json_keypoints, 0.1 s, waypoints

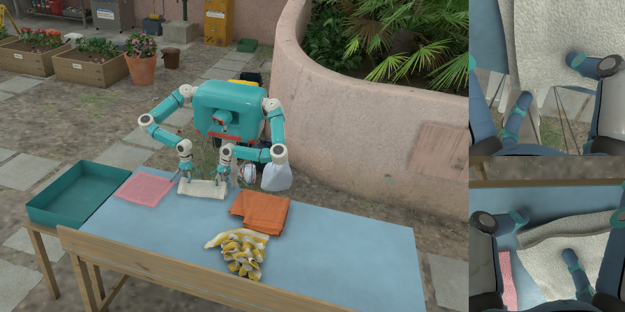R 395 -139 818, 6 8 -100, 70 71 10, 53, tips 0 -32 123, 91 0 113, 0 34 123, -96 0 108. L 354 62 812, 20 -10 -97, 89 -39 22, 53, tips 0 34 124, 96 0 109, 0 -32 123, -94 0 111. Base. Camera 1968 576 2095, -81 -22 -54, -30 95 5
{"right": {"points": [387.5, -148.0, 937.5, 369.1, -164.6, 814.5, 420.3, -113.2, 821.6], "thumb": [0.0, -32.4, 123.2], "index": [91.5, 0.0, 112.6], "middle": [0.0, 33.9, 123.3], "ring": [-96.0, 0.0, 108.4]}, "left": {"points": [329.9, 74.2, 929.4, 386.0, 47.3, 820.5, 321.0, 76.0, 804.3], "thumb": [0.0, 33.9, 123.5], "index": [96.2, 0.0, 108.6], "middle": [0.0, -32.4, 123.0], "ring": [-93.6, 0.0, 110.9]}, "base": [0.0, 0.0, 0.000]}

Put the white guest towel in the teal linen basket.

{"right": {"points": [369.0, -150.0, 936.1, 350.3, -165.1, 813.5, 400.5, -117.3, 819.7], "thumb": [0.0, -32.5, 123.2], "index": [95.4, 0.0, 108.9], "middle": [0.0, 30.2, 122.4], "ring": [-96.3, 0.0, 108.1]}, "left": {"points": [319.3, 78.2, 923.3, 376.9, 47.2, 816.8, 317.3, 77.7, 798.4], "thumb": [0.0, 30.1, 122.5], "index": [96.1, 0.0, 108.1], "middle": [0.0, -32.5, 123.0], "ring": [-95.7, 0.0, 108.8]}, "base": [0.1, 0.0, 0.000]}
